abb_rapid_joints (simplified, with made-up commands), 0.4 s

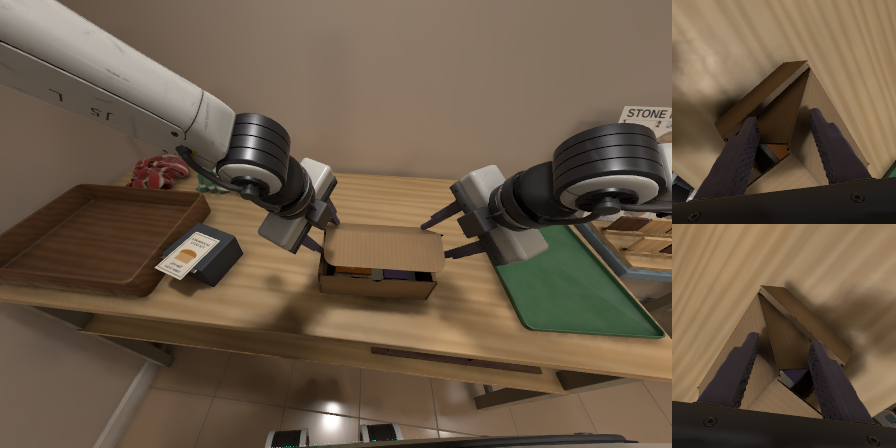R joints 112 68 -106 136 -103 70 -40, 426 -218 147, 44 13 -89, -82 -34 -45, 54. L joints 139 9 -135 117 -82 31 -28, 453 2 147, 39 -24 -89, 72 -52 46, 55. Torso joints 319. Base. Head -3 46. Camera 150 -4 489, 69 -4 -72, -5 -100 0
T_ROB_R: MoveAbsJ [111.9,67.6,-105.9,135.9,-102.9,70.3,-40.4], v10, fine, tool0;
T_ROB_R: g_MoveTo 54.2;
T_ROB_L: MoveAbsJ [139.5,9.3,-134.5,117.1,-82.1,30.8,-27.6], v10, fine, tool0;
T_ROB_L: g_MoveTo 54.8;
Set_torso [318.7];
Set_base [0.0,0.0,0.0];
Set_head [-2.9,46.1];

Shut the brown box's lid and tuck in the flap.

T_ROB_R: MoveAbsJ [111.9,67.5,-105.9,135.6,-102.3,70.4,-40.7], v10, fine, tool0;
T_ROB_R: g_MoveTo 53.8;
T_ROB_L: MoveAbsJ [139.2,14.9,-130.9,118.7,-80.7,35.2,-30.2], v60, fine, tool0;
T_ROB_L: g_MoveTo 54.4;
